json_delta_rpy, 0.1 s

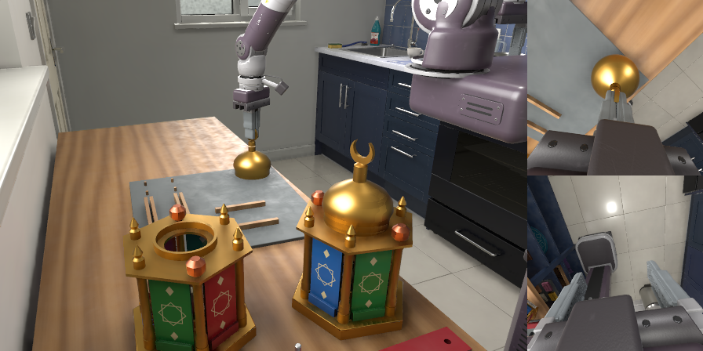R 330 -248 328, 0 0 -100, 0 -100 0, 94. L 549 347 123, 0 0 -100, 49 -87 0, 5. Base. Camera -482 730 464, 85 -35 -39, -38 -93 0

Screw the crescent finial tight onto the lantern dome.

{"left": {"position": {"x": 0.4, "y": -0.1, "z": -0.6}, "rotation": {"roll": 0.0, "pitch": 0.0, "yaw": -0.7}, "grip": 0.00}}
